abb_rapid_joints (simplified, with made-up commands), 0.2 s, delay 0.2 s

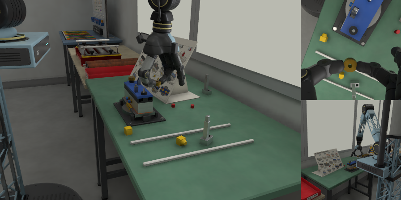R joints 14 31 -11 117 14 37 -69, 573 -213 161, -4 6 -100, 83 55 0, 22, tips 0 -25 157, 30 94 176, 0 20 160, -30 97 175. Torso joints 605. Base. Camera 371 -1009 423, 20 91 -36, 98 -21 1
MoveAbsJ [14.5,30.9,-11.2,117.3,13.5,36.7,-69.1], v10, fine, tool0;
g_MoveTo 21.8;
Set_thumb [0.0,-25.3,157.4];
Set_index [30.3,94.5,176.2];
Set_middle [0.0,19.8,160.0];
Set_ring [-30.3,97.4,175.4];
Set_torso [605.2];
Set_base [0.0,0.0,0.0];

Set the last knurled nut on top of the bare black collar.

MoveAbsJ [13.1,28.8,-7.0,123.6,8.4,32.9,-82.7], v150, fine, tool0;
g_MoveTo 6.8;
Set_thumb [0.0,-20.2,155.5];
Set_middle [0.0,10.9,156.3];
Set_ring [-30.3,94.7,176.2];
